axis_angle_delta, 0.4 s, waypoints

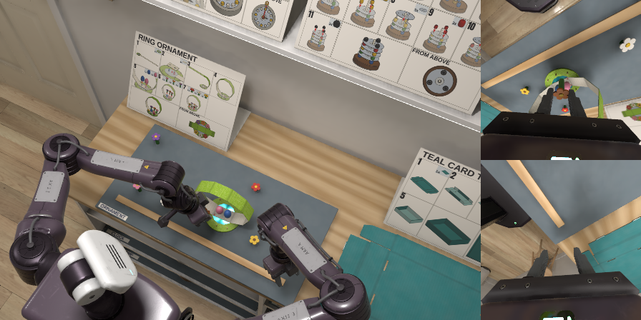R 396 -278 927, -13 -22 -97, 87 -50 0, 50. L 460 30 926, 29 -18 -94, 53 85 0, 29. Base. Camera -43 -370 2398, 43 23 -87, 46 -89 -1

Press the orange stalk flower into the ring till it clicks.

right position: 0.0 0.0 0.0
left position: 1.0 -2.4 -4.2; rotation: -0.10 -0.04 0.99 4.3; gripper: 0.0
base: 0.0 0.0 0.0
